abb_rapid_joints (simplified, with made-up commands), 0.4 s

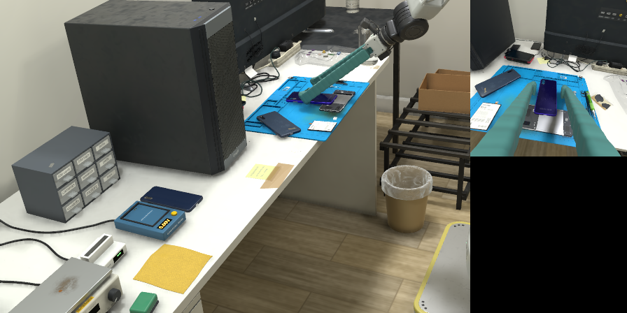R joints 21 2 141 -59 -22 41, 775 -129 44, 79 5 -62, 6 -100 1, 94. Torso joints 97. Camera -44 1710 922, 47 -74 -48, -87 -48 -11
MoveAbsJ [20.7,1.7,140.6,-59.2,-22.1,41.4], v10, fine, tool0;
g_MoveTo 94.0;
Set_torso [96.7];

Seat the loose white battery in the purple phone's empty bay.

MoveAbsJ [20.5,2.3,141.1,-56.5,-22.6,38.7], v30, fine, tool0;
